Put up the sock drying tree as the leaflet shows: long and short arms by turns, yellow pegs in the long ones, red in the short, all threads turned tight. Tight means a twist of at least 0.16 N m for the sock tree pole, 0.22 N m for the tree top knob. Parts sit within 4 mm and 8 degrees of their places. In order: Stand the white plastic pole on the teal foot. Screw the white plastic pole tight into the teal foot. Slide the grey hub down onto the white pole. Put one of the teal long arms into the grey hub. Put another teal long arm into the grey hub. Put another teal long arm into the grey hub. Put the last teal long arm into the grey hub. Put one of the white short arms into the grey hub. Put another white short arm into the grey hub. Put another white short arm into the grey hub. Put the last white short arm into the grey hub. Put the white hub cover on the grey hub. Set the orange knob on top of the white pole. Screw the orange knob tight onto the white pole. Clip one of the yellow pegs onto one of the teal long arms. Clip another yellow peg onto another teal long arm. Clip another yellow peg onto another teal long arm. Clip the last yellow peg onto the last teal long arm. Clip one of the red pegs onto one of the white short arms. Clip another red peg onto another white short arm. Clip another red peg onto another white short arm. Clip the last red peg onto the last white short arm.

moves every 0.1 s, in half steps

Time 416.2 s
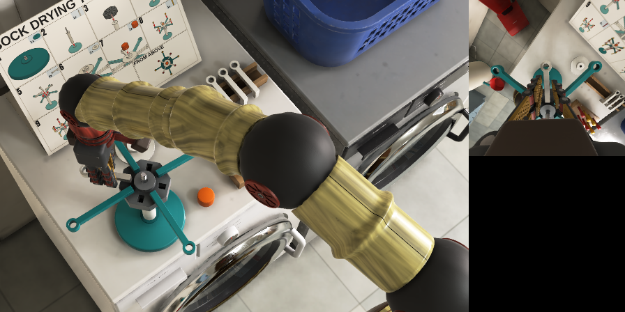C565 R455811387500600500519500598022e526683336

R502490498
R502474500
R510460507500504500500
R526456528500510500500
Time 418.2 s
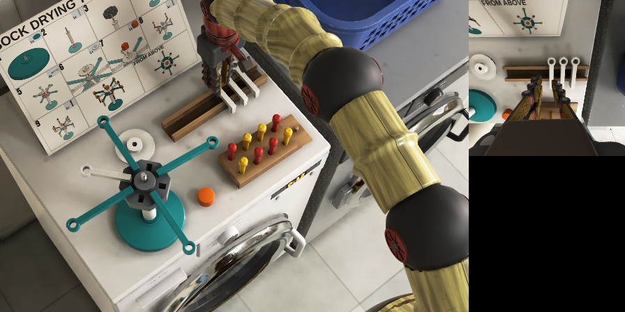C565 R509840454500600499577501563022e549712376

R519554519504506500500
R508536505
R500520498
R498506496502500500500
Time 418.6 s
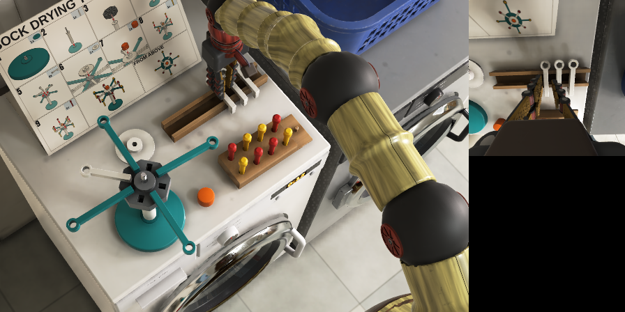C565 R511849457500600500579500561022e550719379

hold
hold
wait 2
R498494496
R498494494
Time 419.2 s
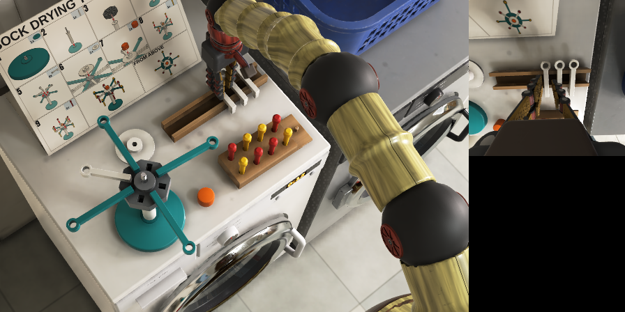C565 R511849457500600500579500561022e550720379

R498494494
hold
R500496496
hold
R500500496
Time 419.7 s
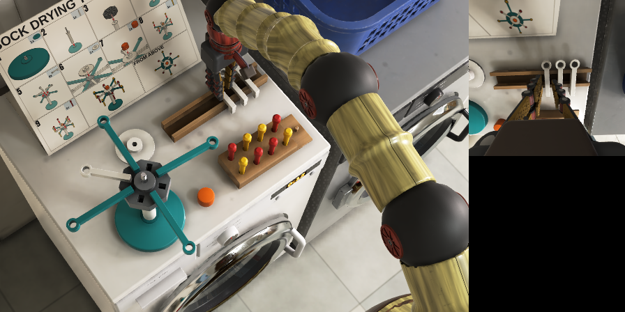C565 R511849457500600500579500561022e550719379

R500514496
R500528496
R502530496
R502518498
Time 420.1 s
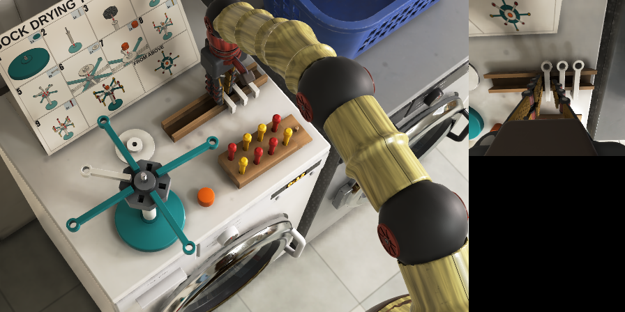C565 R511855457500600500579500561022e549724380

R500504498
R500498496
hold
R500496496500500500478
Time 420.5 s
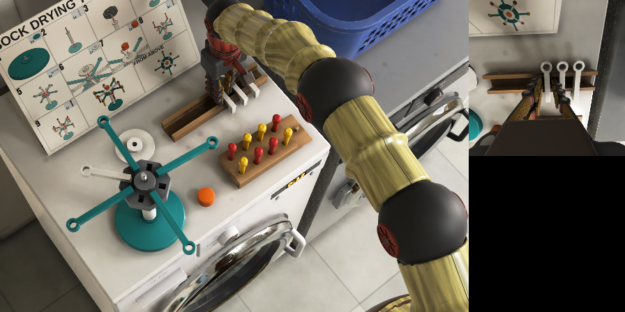C565 R511856457500600500579500561022e549724380

hold
hold
hold
hold
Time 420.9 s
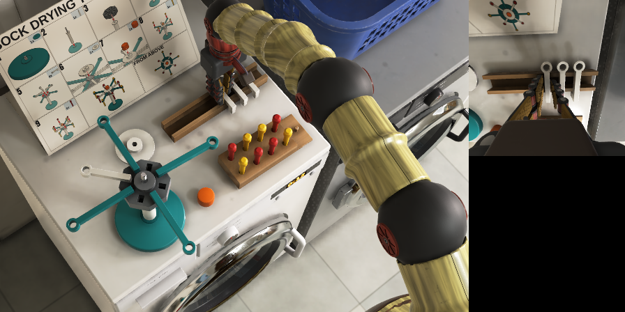C565 R511856457500600500579500561013e549724380

hold
hold
hold
hold
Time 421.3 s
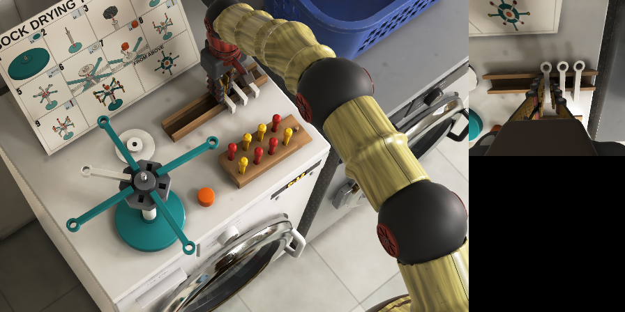C565 R511856457500600500579500561011e549724380

hold
hold
hold
R502472498
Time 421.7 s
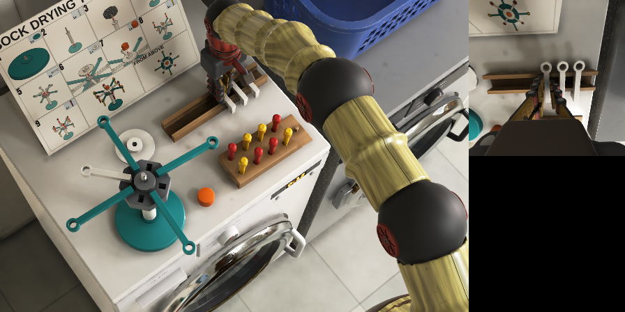C565 R511856457500600500579500561011e549724380

R500446496
R498416494500504500500
R499402484500510498500
R494394475500520498500
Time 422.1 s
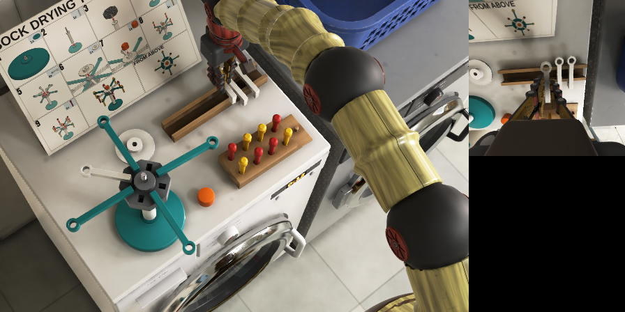C565 R511842456500600501581500558011e550713377

R491396463498532500500
R486396445498550500500
R481396426498564500500
R476400410498578498500
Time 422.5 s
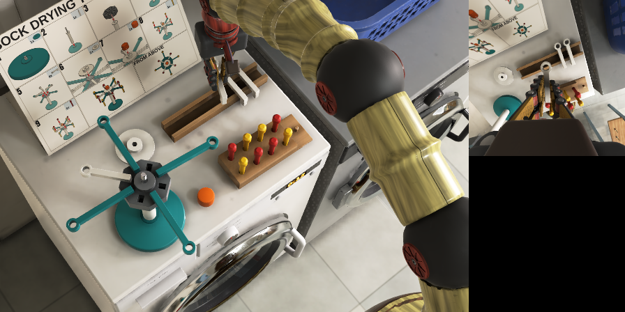C565 R507818443500600501597500522011e551693367

R475406400498588498500
R472416394498594500500
R470426390498598500500
R470440386498604500500
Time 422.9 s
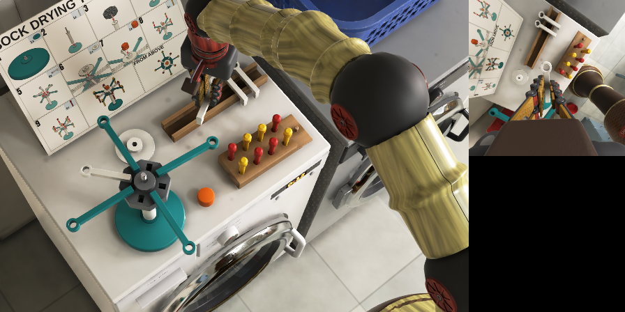C565 R502802421500600501590501456011e552675351

R470452382498606500500
R468464379498606500500
R468476379498606500500
R470494382498606500500
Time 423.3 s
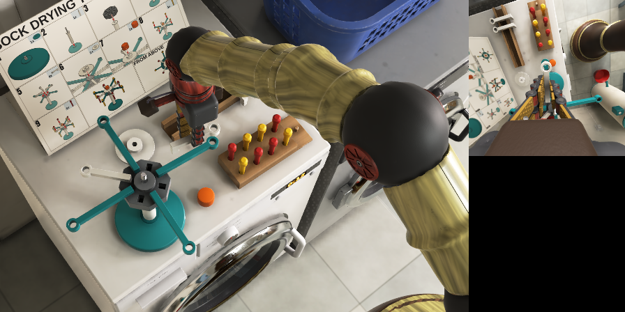C565 R495796397500600501535501406011e552664336

R472508388498602500500
R478526408498582500500
R484536439498556502500
R494536470498530502500
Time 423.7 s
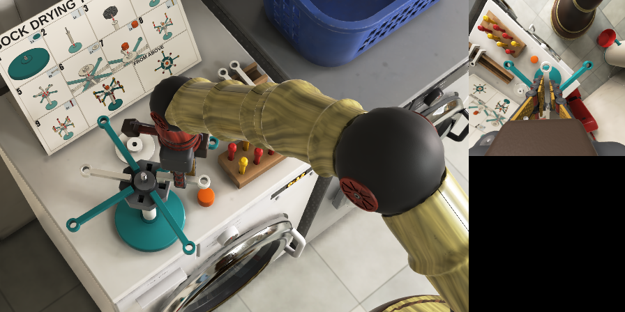C565 R491802380500600500483500401011e549663328

R501526488
R502512498
R504502498
hold
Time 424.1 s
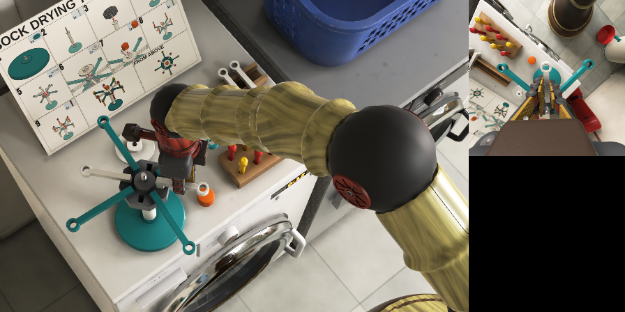C565 R491805380500600500481500402011e548664328

hold
R502496500500502500500
hold
R502498502
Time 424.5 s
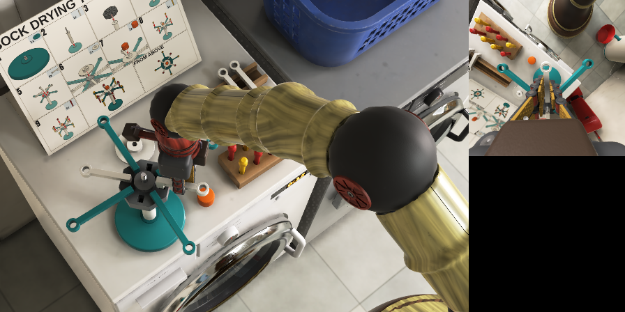C565 R490805380500600500480500402011e548664328

R504502502
R506506502
R504508500
R504506498
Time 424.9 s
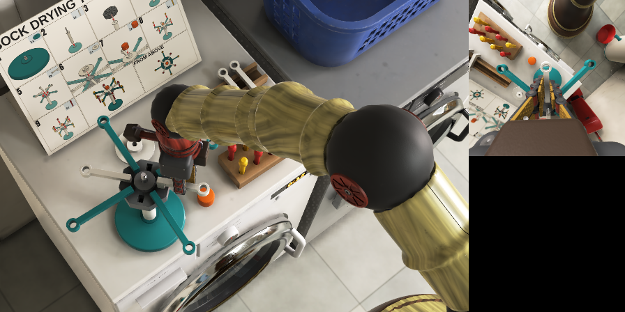C565 R491807380500600500480500402011e547665329

R502506498
R502508498
R502508500
R502508500
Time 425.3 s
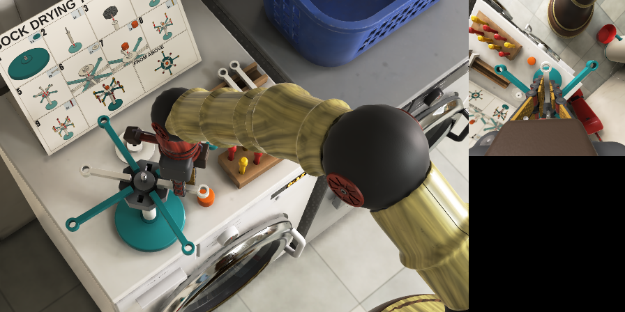C565 R491809380500600500480500402011e547666330

R504506500
R504506498
R504506498
R502506498
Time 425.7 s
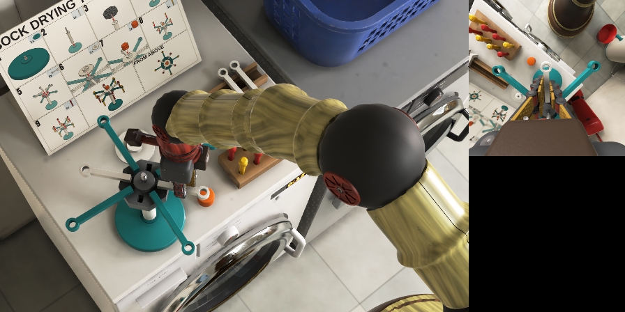C565 R491811380500600500480500402011e546667330

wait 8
R504496500500500500511
hold
hold
hold
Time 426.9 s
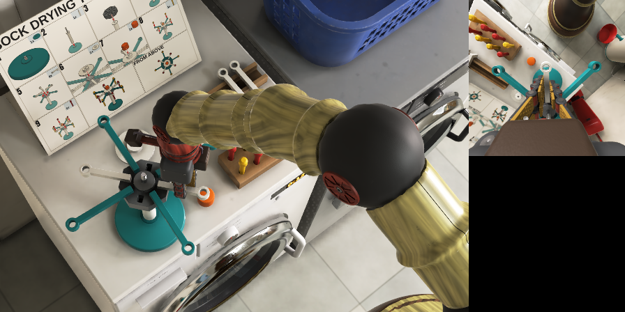C565 R491811380500600500480500402012e546667330

hold
hold
hold
hold
R502488500
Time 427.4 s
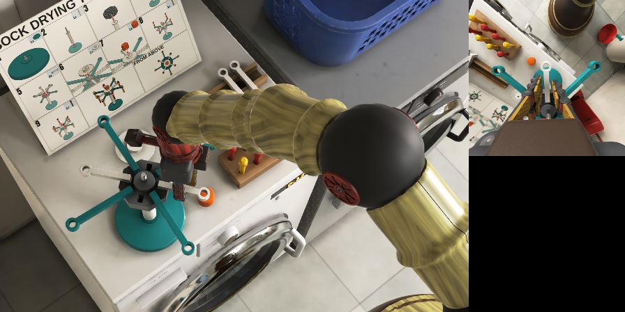C565 R491811380500600500480500402022e546667330

R502470500500498500500
R507458517500486500500
R517456541500464500500
R527466572500440500500
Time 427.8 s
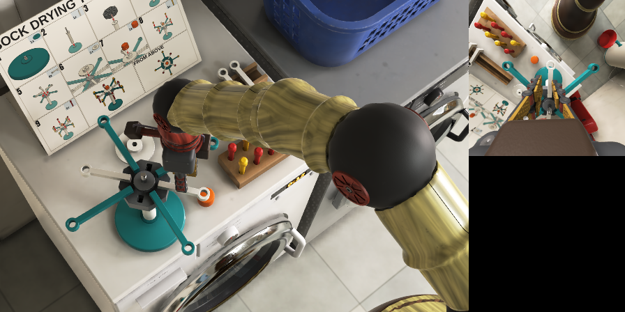C565 R492804384500600500492500400022e549664330

R535478599498418500500
R540494613498406500500
R542504617500400500500
R542514615502400500500
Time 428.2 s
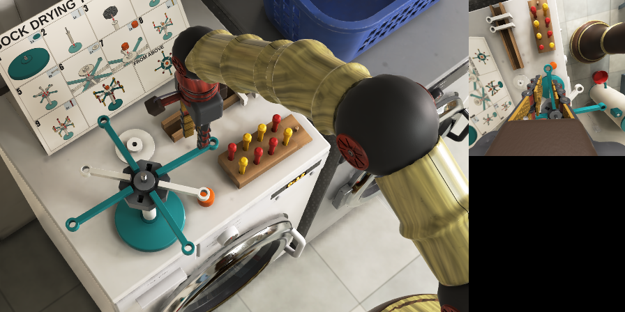C565 R499803406500600499553499415022e551669342

R542524613502402500500
R540536611502404502500
R538546607502406502500
R537556603502408500500
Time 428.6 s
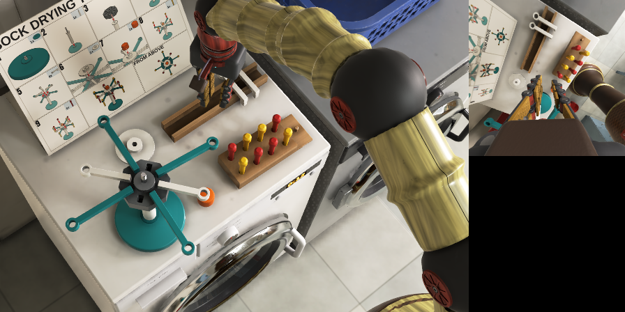C565 R507810430500600499595500469022e553680357

R535564599502412500500
R533572593502416500500
R530578588504420502500
R527586578504428502500
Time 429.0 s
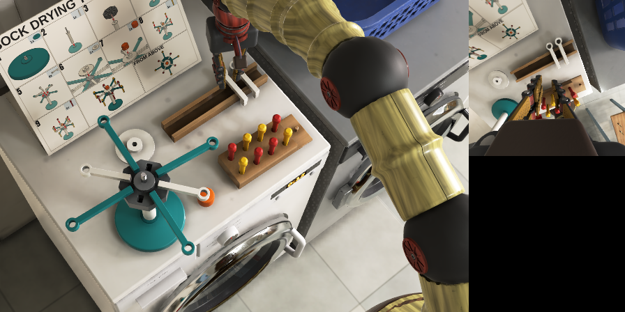C565 R514825451500600498596500529022e554699372

R523594566504440500500
R517592545504456500500
R510578527504472500500
R503554510504486500500
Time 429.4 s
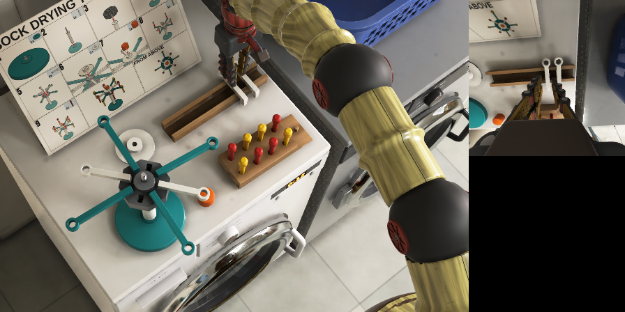C565 R518844462500600499581501559022e554718381

R500532500
R498514496
R500504494
R500498496
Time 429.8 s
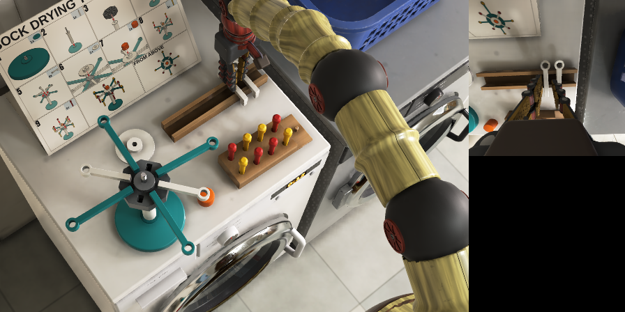C565 R518849463500600500579500561022e554722382

hold
hold
R498512498
R498526496
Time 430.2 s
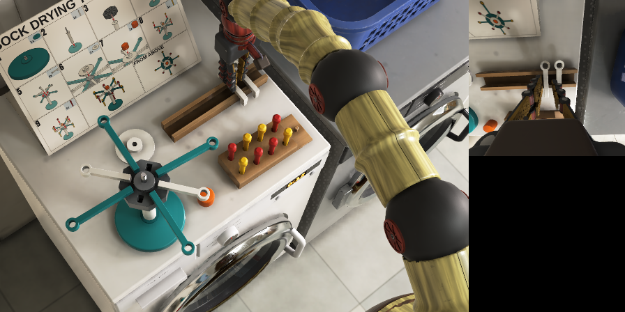C565 R518849463500600500579500561022e554722382

R498530494
R498520498
R498508498
hold
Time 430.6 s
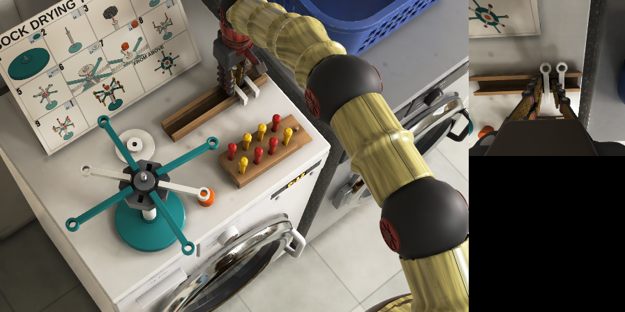C565 R518856463500600500579500561022e553727383

hold
R502496496500500502478
hold
hold
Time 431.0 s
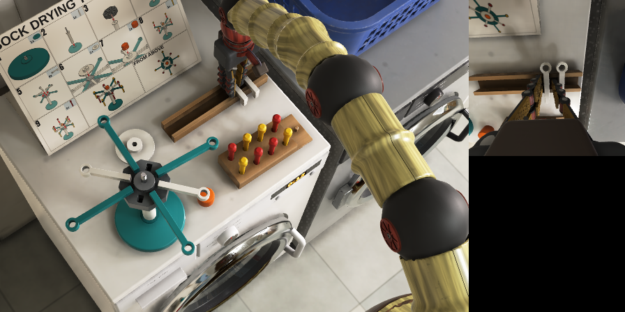C565 R518856462499600500579501561022e553727383

hold
R500494496
hold
hold
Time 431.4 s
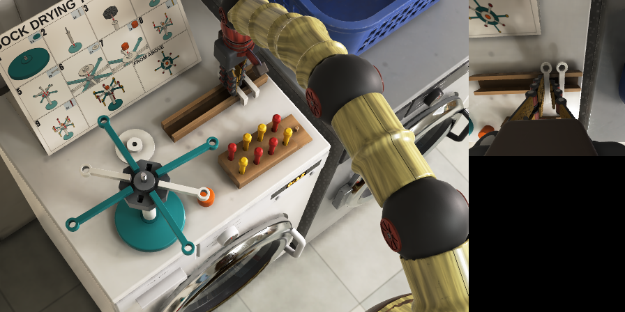C565 R518856462499600500579501561012e553726383

hold
hold
hold
hold
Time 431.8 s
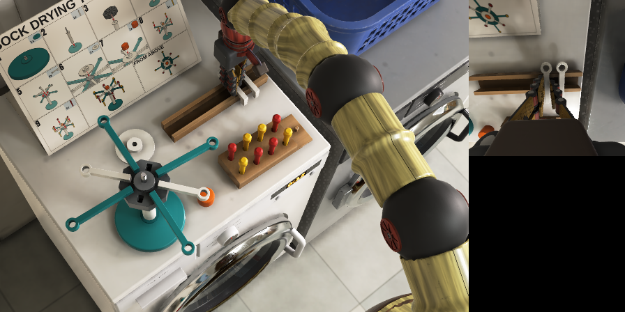C565 R518856462499600500579501561011e553727383

hold
R500474496
R500450496500498500500
R495420490500492500500
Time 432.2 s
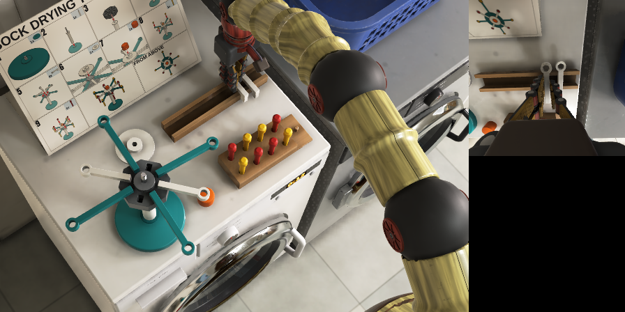C565 R518850462499600500579501562011e554723382

R490408475500486498500
R479404456500474498500
R471410436498460500500
R462416419498448500500
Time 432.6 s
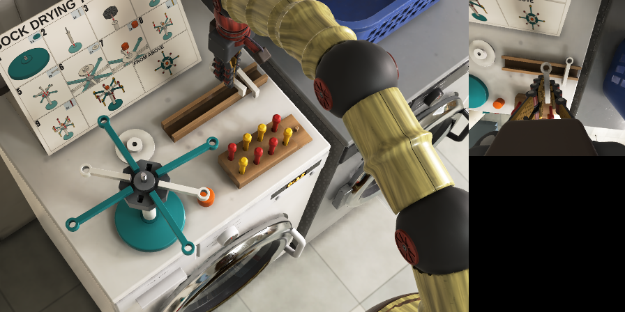C565 R513831453499600501563500578011e553705375

R456420409498440500500
R453426402498434498500
R449428398498432500500
R449430396498430500500
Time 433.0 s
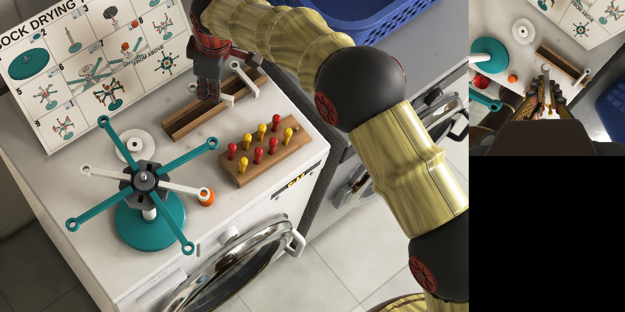C565 R504818435500600501527499596011e549688361

R449430396498430500500
R451432396496432500500
R449430398496432500500
R449430398498430500500
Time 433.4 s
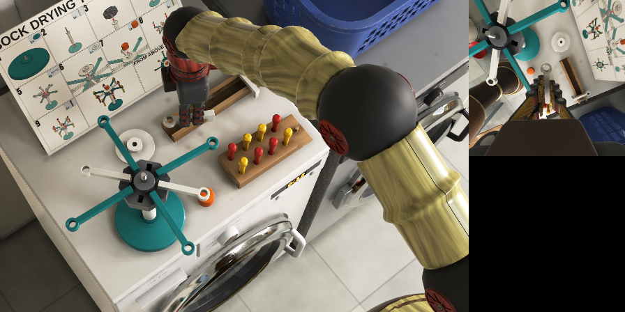C565 R492803412500600501472499596011e548674346

R449432398498430500500
R451432396498432500500
R451432396498432500500
R451434396498430500500
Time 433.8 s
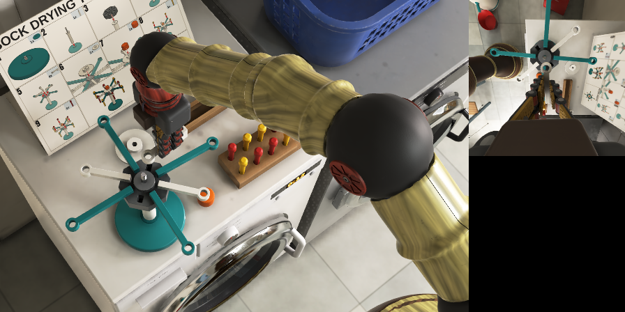C565 R482789391500600501430499571011e547664332

R451442396498428500500
R451466400498430500500
R455498407498436500500
R465546427496450500500
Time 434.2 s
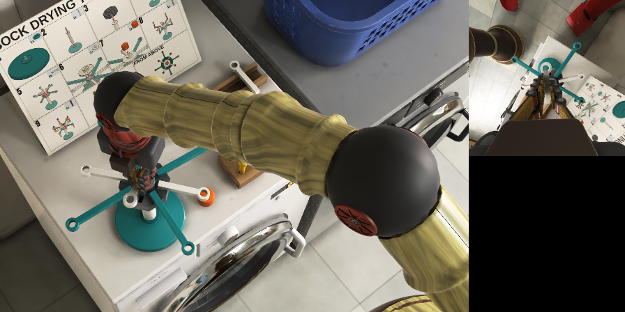C565 R472785371500600501405500531011e546659320

R477582450498464500500
R490590473498480500500
R497574488
R502546498500498502500
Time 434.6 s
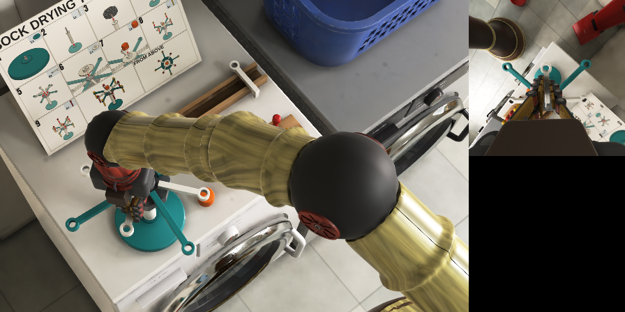C565 R469802366501600500402501519011e538666322

R506528498
hold
hold
hold
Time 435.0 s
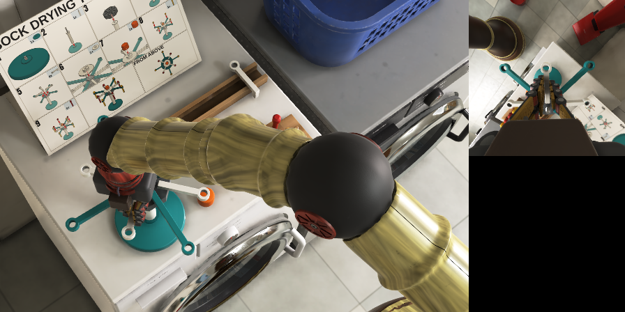C565 R469805365500600500402500519011e537667322

hold
hold
hold
R506498502
